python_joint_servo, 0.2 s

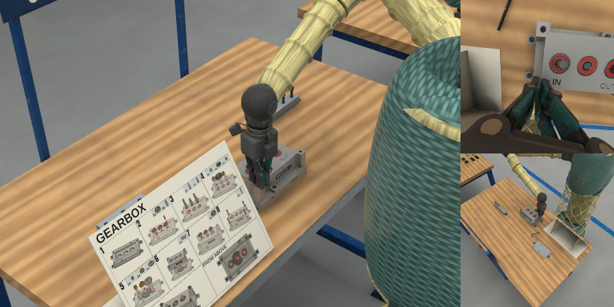R joints 101 47 57 129 80 66 -78, 543 -151 98, 0 0 -100, -34 -94 0, 4. Torso joints 807. Base. Camera -146 1079 1242, 43 -68 -60, -85 -52 -2
arm.servo_j([1.762, 0.812, 1.002, 2.247, 1.400, 1.157, -1.362])
arm.gripper.move(0.004)
torso.move(0.807)
base.move(0.000, 0.000, 0.000)

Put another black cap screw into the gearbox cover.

arm.servo_j([1.743, 0.819, 1.021, 2.245, 1.393, 1.169, -0.920])
arm.gripper.move(0.000)
